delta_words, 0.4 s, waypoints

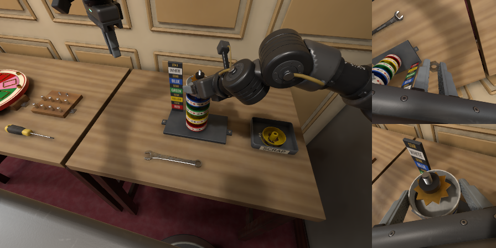R 43 343 450, -40 57 72, 88 0 48, 87. L -207 250 483, 0 100 0, -62 0 78, 16. Base. Head 15 50. Camera 567, 0 77 64, 100 0 0

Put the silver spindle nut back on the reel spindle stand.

R right 2 up 1 near 5 tipaway 0 open 6 L right 0 close 16 B500500500
